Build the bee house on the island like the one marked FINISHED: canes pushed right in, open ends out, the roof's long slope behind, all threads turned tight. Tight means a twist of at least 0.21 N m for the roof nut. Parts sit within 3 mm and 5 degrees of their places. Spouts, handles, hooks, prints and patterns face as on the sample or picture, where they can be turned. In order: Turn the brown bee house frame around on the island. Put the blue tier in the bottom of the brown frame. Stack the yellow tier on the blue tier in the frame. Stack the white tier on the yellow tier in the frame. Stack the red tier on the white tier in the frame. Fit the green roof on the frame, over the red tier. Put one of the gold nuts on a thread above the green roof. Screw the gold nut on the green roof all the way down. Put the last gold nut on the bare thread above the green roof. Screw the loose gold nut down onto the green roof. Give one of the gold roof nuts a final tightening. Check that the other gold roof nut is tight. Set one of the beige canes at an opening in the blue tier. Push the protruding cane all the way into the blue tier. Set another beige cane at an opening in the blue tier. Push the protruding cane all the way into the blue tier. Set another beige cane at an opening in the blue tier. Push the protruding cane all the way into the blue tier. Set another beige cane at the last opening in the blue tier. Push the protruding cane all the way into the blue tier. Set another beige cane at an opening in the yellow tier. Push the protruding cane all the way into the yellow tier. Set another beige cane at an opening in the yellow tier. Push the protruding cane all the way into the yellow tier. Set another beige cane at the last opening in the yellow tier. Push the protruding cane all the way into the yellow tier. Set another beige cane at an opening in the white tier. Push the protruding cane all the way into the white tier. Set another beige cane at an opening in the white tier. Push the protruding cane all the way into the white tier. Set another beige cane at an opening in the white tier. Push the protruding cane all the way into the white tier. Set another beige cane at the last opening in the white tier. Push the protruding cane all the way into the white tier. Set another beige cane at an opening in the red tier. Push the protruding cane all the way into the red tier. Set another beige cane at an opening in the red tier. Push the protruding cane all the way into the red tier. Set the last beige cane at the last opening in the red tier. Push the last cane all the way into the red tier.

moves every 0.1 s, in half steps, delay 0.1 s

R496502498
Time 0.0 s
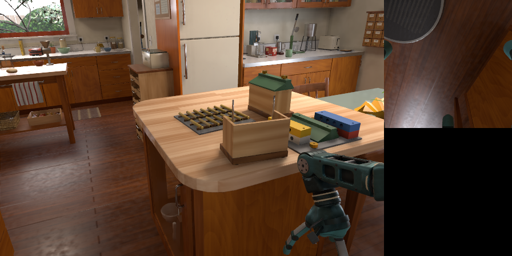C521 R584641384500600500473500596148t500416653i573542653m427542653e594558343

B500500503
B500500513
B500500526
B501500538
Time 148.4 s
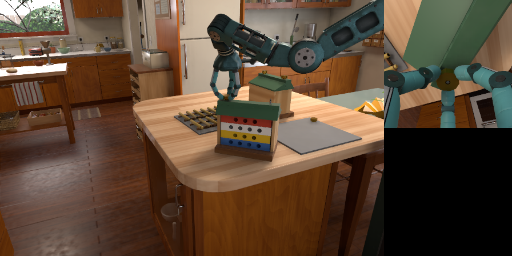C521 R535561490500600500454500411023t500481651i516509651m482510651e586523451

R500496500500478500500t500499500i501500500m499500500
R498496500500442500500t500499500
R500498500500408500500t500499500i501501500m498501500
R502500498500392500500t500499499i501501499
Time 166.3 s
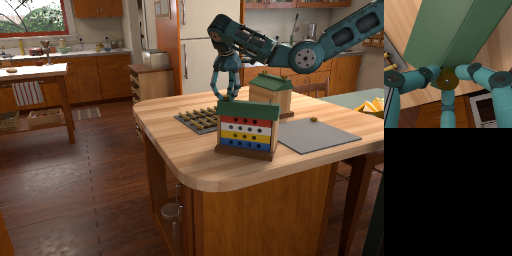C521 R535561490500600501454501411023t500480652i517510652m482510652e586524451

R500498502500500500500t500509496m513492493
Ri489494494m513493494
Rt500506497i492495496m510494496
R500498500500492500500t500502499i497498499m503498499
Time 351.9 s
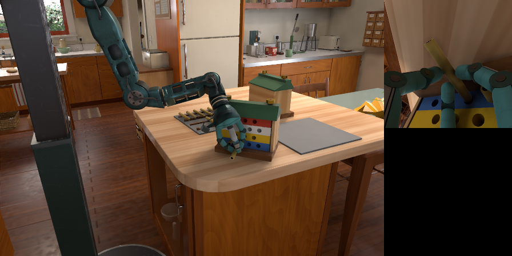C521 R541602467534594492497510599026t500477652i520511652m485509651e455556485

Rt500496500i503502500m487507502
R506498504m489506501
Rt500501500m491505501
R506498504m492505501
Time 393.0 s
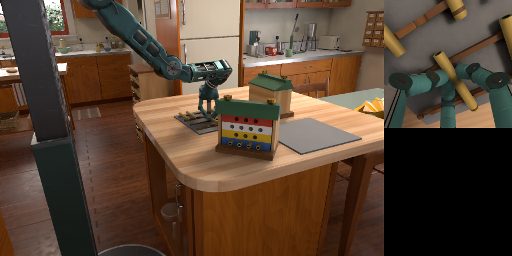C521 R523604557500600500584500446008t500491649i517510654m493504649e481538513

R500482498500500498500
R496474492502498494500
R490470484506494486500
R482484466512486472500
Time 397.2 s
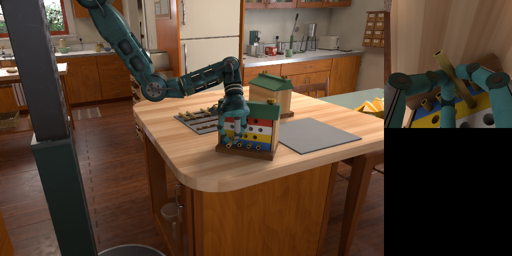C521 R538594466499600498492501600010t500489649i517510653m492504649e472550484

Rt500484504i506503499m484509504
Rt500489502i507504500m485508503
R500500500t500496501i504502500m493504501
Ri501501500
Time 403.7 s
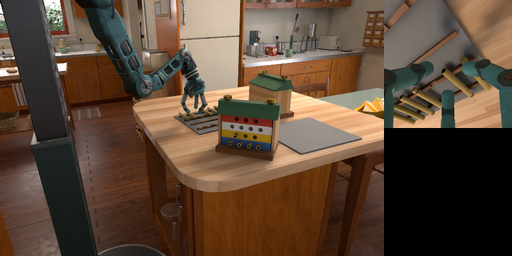C521 R505594564496598520422484561043t500470653i526515652m474515653e456550515

R493518572498486504500
R496528542498492502500
R498528518500496500500
R500520504
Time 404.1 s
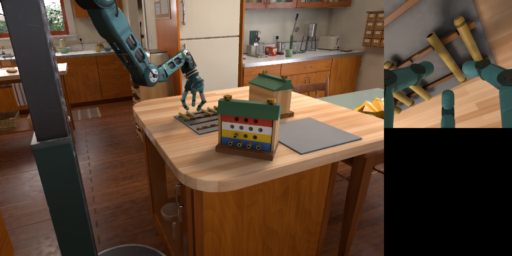C521 R504599578492598516417484554043t500470653i526515652m474515653e458545523

hold
hold
R502500500
hold
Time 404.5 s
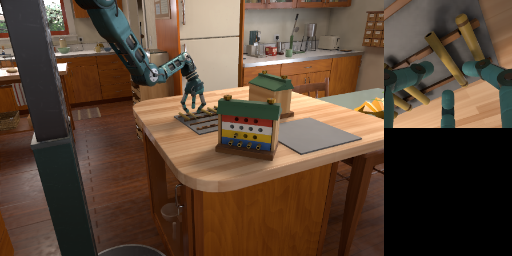C521 R504600578492598517417484554043t500470653i526515652m474515653e458546523

R500504500t500503500i498499500m503498500
R498516500t500505500i496498500m505497500
R496530498500498502500t500505500
R496528498t500505500i496498500m504498499
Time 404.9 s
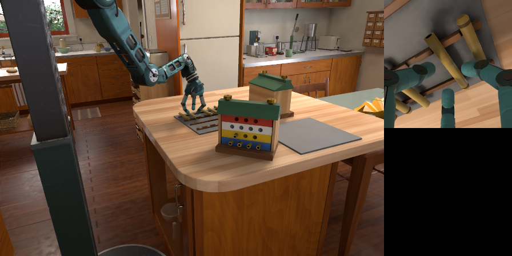C521 R504604578491598517417484553036t500474652i523514652m478513653e458546523

R500520500t500501500i499500500
R500510500t500506498i493496498m508495497
Rt500501500i499499500m501500500
Rt500503499i496498499m503498499
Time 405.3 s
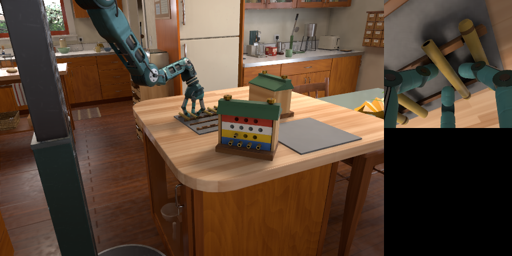C521 R504607578491598517417483553025t500479651i519511651m483510651e458546523

Rt500498501i501500501m497502501
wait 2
R502500502t500505500i496498500m504498500
Rt500510500i491495500m508495500
R502498500t500503499i496498499m503498499
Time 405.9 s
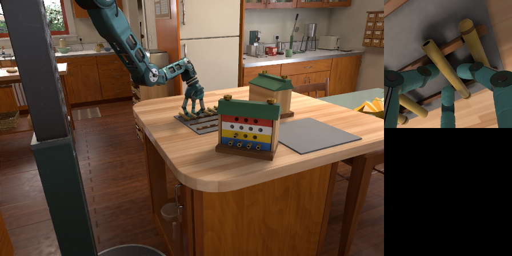C521 R504607578491598517417483553021t500482652i517510653m484509652e458546523

R502498500t500501500i499500500m500500501
Rt500503498i494496496m504498498
Rt500509497i488493494m510494496
Rt500513494i482490490m516491491
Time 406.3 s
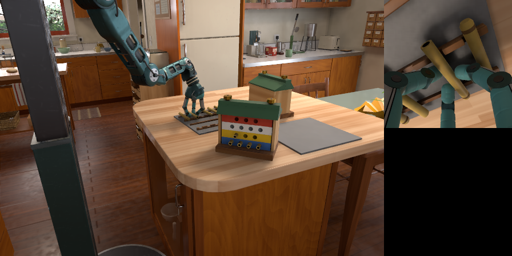C521 R504606578491598517417483553017t500485652i516509652m487508652e458545523

hold
Rt500508496i481489489m509495494
Rt500505498i482489490m506497497
Rm505498498
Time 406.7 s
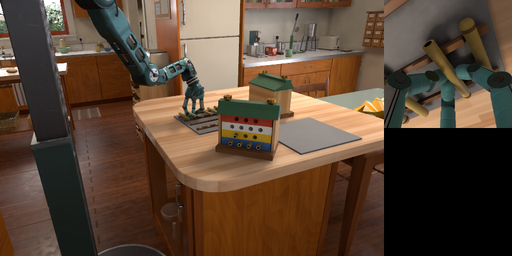C521 R504606578491598517417483553009t500490649i517510653m493504648e458545523

R500496500m505499498
R500494500i481488489m506499497
R500488500t501505498i481488489m506500498
R500484500t501505498i481488489m506500498
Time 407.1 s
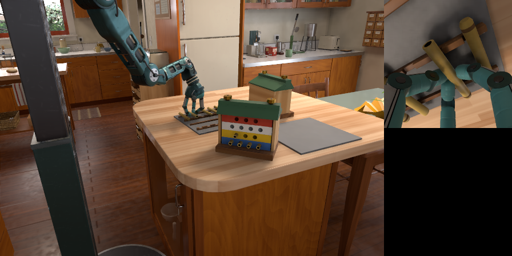C521 R504605578491598517417483553009t500490650i517510653m493504649e458545523

R500480498t501504498i481488489m506501498
R500476496t501504498i481488489m506501498
R502468484500504500500t501504497i481488488m506502497
R502462464500506498500t501504497i481487488m506502498
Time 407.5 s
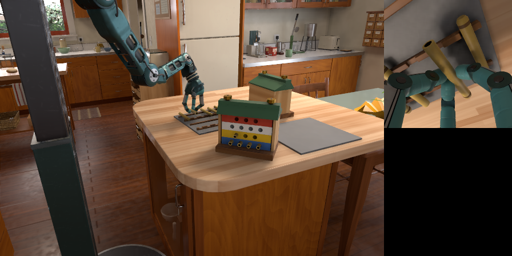C521 R504599577491598517417483554009t500490650i517510653m493504649e458546522

R505470432498512498500t501504497i481487488m506502498
R507482404498516498500t501504498i480487488m506503499
R507492386498520496500t501504499i480487488m506503499
R507498376498522496500t501504499i480487488m506503499
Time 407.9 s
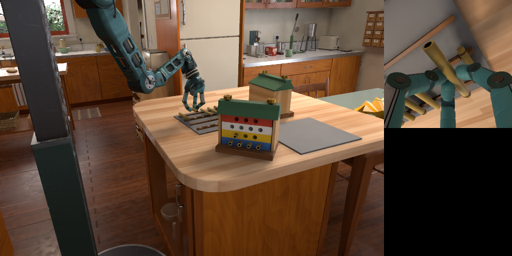C521 R506595558496598517424486563010t500490650i517510653m492504649e454552510

R507502372500522496500t501504498i480487487m505504498
R507504372500522496500t502504498i480487488m505504499
R507506374498522496500t502504498i480486487m505505499
R507506374498522496500t502504498i480486487m505505499
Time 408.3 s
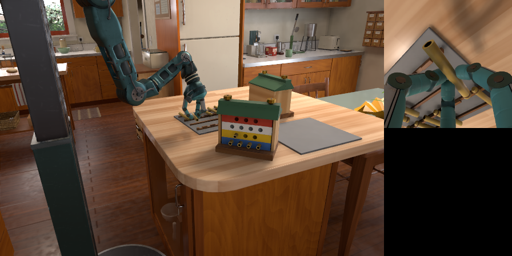C521 R507595530502598518435488575010t500490650i517510653m492505649e446558494

R507506374500522496500t502504498i480486487m505505499
R507508374500522494500t502504498i480486487m505505499
R507508372500522494500t502504498i480486487m505505499
R509506372502522494500t502504498i480486487m505505499
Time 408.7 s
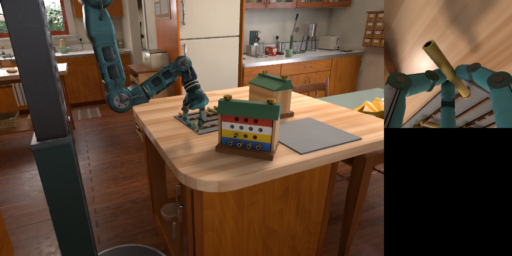C521 R509597502508598518448489585010t500490650i517510653m492505649e437560485

R519504376502522494500t502504498i480486487m505505500
R533502378502524496500t502504498i480486487m505505500
R553500385502524500500t502504498i480486487m505505500
R569498393502522502500t502504498i480486487m505505499
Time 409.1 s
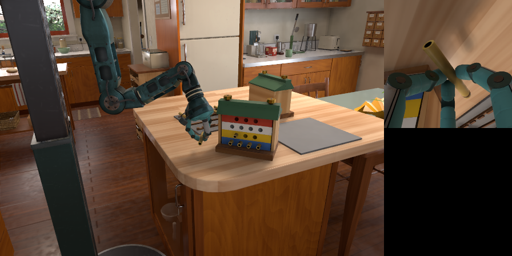C521 R516597476513597519463487592010t500490650i517510653m492505649e439559483

R585496401502522504500t502504498i480486487m505505499
R593494415502522506500t502504498i480486487m505505499
R589492443502518508500t502504498i480486487m505505499
R580490475504516508500t502504498i480486487m505505499
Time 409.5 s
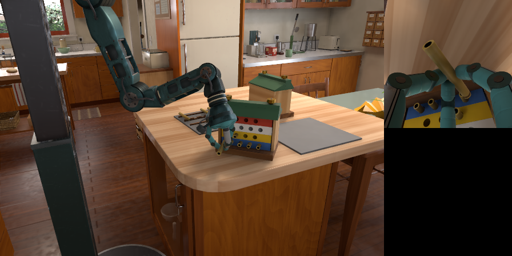C521 R534596458512597520478483596010t500490650i517510653m492505649e461554477

R568492507504512506500t502504498i480486487m505505499
R554494527502508506500t502504498i480486487m505505499
R532496528t502504498i480486487m505505499
R514498520500502500500t502504498i480486487m505505499
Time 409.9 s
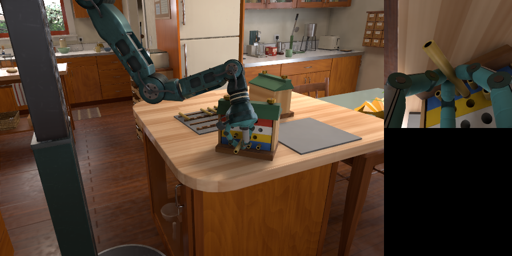C521 R546595461508597521486480597010t500490650i517510653m492505649e474548476

R504500510t502504498i480486487m505505499
Rt502504498i480486487m505505499
R500498500t502504498i480486487m505505499
Rt502504498i480486487m505505500
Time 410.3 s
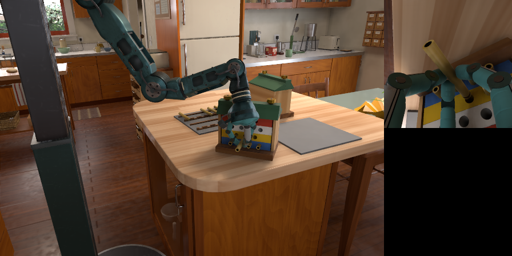C521 R546595462509597522486480597010t500490650i517510653m492505649e474548477

Rt502504498i480486487m505505500
R500498504500502500500t502504498i480486487m505505500
R500496506502504500500t502504498i480486487m505505499
R504496510t502504498i480486487m505505499
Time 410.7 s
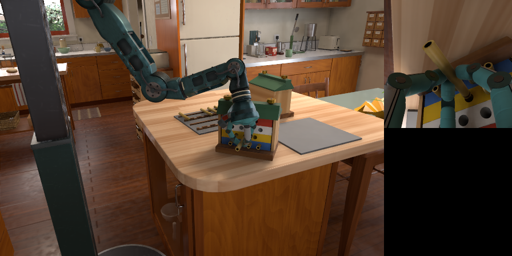C521 R546595463509597522487479597010t500490650i517510653m492505649e475548477

R506498516t502504498i480486487m505505499
R508500520t502504498i480486487m505505499
R508500518t502504498i480486487m505505499
R506500514t502504498i480486487m505505499
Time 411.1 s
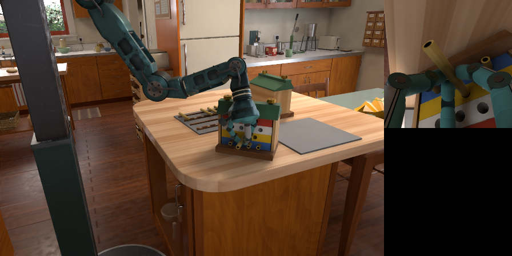C521 R548594466509597522488479597010t500490650i517510653m492505649e476547478

Rt502504498i480486487m505505499
Rt502504498i480486487m505505499
Rt502504498i480486487m505505499
Rt501503499i485489491m503502500
Rt500501500i495496498m501501500
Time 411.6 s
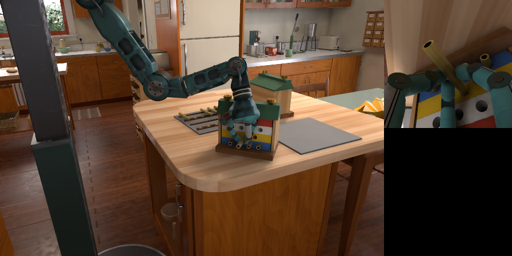C521 R548594467509597522488479597010t500490650i517510653m492505649e476547479

Rt500499500i501500500m499500500
R500500502t500499500m498501500
Rt500498499i501501499
Rt500497499i501501499m497502500
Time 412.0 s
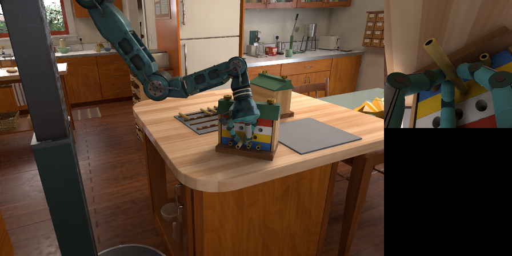C521 R548594467509597522488479597013t500488650i519511653m492505649e476547479

Rt500492500i504502499m492504501
Rt500489502i506503500m487508503
Rt500490502i504502500m484509504
Rt500494502i501500500m484509504
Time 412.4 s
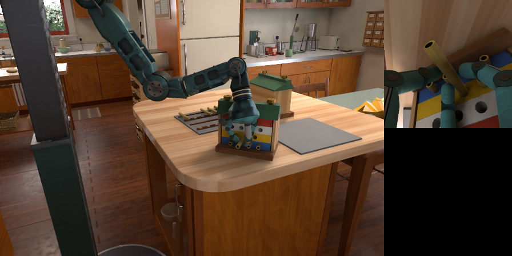C521 R547595467509597523488478597029t500478651i524514653m484509650e475548478

R506496502t500497501m486508503
R504496500m488507502
R500496494500500498500
R488500468510500494500
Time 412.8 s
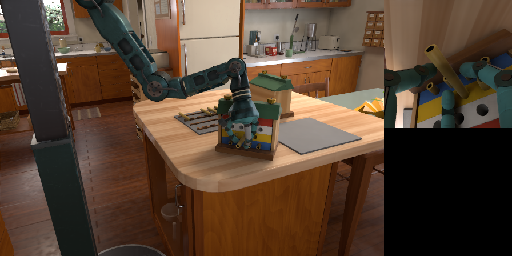C521 R547595466510597523488478597039t500475652i523513652m473516653e475548478

R475506442524500488500m497502501
R461514422530502486500t500499500m504497500
R457514418530502486500m508496499
R461510436524502490500m508496499
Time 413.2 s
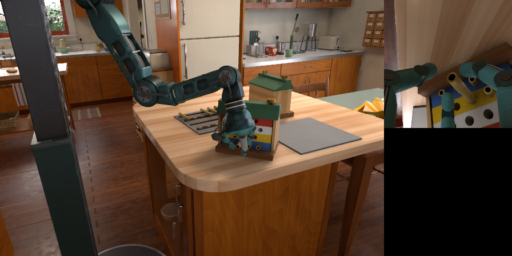C521 R540597452519589542486460591040t500474652i523513652m473516653e467551469

R468508460516502492500
R474506488508500496500
R478502508
R486498510
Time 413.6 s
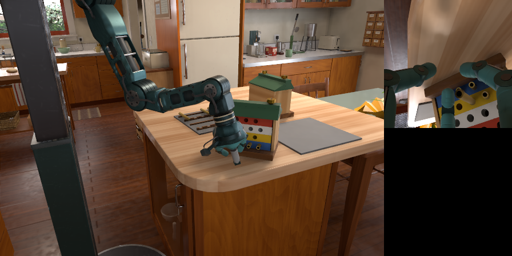C521 R534598448522585549485454587036t500474652i523513652m477513653e462552467

hold
hold
hold
hold
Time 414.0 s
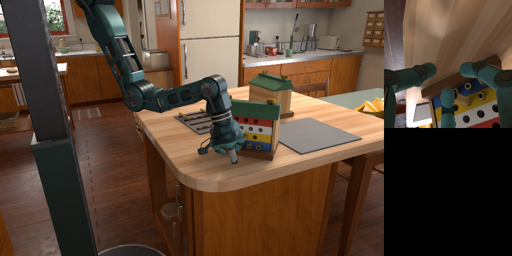C521 R534598448522585549485454587036t500474652i523513652m477513653e462553467

hold
R502500506
R504498510
R510496516
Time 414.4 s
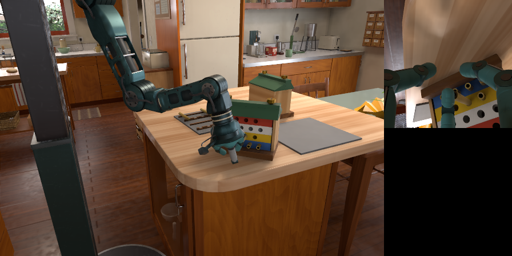C521 R534598449522585548485454587036t500474652i523513652m477513653e462553467

R518496524
R526498542
R529500562
R531500572m493504502
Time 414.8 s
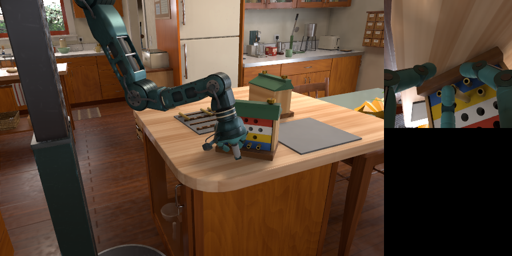C521 R539597456522585548485454588031t500474652i523513652m484509650e464552470

R531500572m491505503
R523502554m489506504
R514502534m488507504
R508500516m488507504
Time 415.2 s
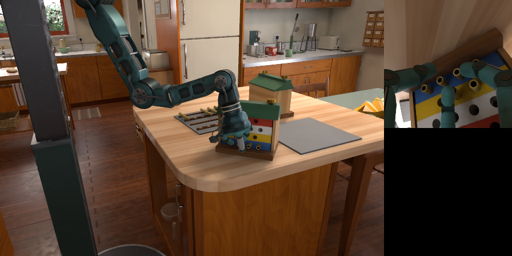C521 R543597467522585548485454588034t500474652i523513652m481511651e466552473

R502500504m489506504
R498498486
R496498470m490506503
R496498466
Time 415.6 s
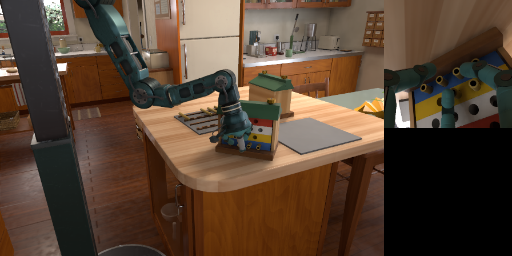C521 R543597464522585548485454587041t500474652i523513652m472516655e466552472

R498498472m504498499
R498498484m507496498
hold
hold
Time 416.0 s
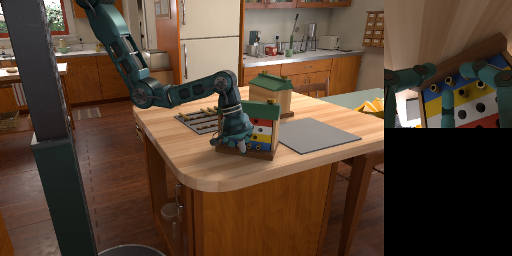C521 R542597460522585549485454587038t500474652i523513652m476514653e466551471

hold
R492502490500502500500t500497500i503501500m498501499
R482502482502506502500t500496500
R466502494504514504500
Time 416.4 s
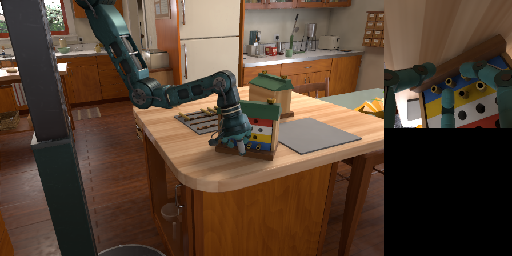C521 R541597459522585549487453587040t500472652i524514652m476514652e465552470

R450502515506524504500m498501500
R431506549510538508500
R421508577514548510500
R417508591516552512500
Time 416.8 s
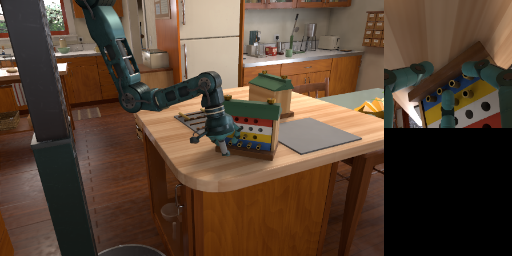C521 R527598468531583547513447584043t500470652i525515652m474515652e451557477

R419508597520554512500
R427508601522554512500
R437508607524552512500
R449506615526550512500
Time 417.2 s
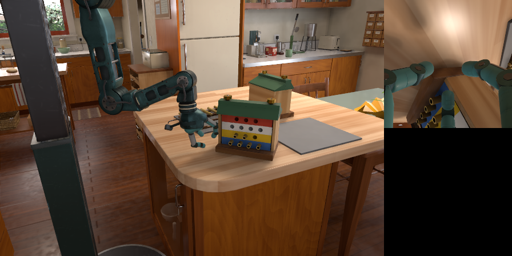C521 R511599489543579544548439563043t500470652i525515652m474515652e432560483

R459504620528548514500
R467504624528548518500
R471506624526546522500
R475506626522546526500
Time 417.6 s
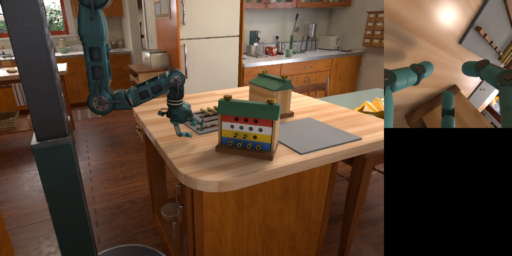C521 R503600515549577541573438529043t500470652i526515652m474515652e426559482

R477504628520548532500
R479502628516550540500
R481498626510550546500
R481492624501548550500
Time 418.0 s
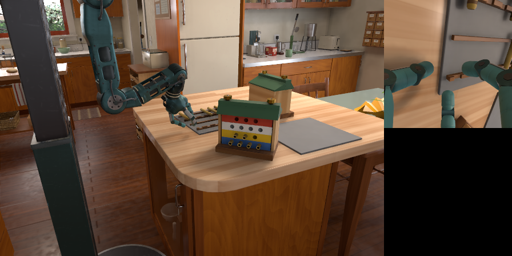C521 R498601541540586531592460492043t500470652i526515652m474515652e437559487

R483488618493546552500
R483482610485544552500
R485478602479540552500
R487476590473536550500
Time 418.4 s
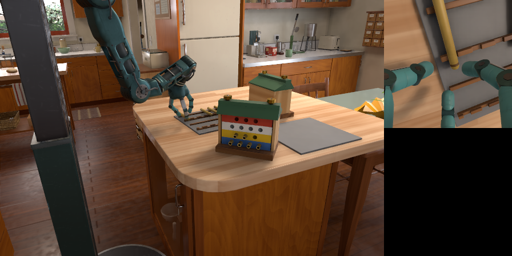C521 R493598564512599511593493463043t500470652i526515652m474515652e456553506

R487478578472532546500
R489494556478524534500
R494510536486514522500
R496518516494506510500
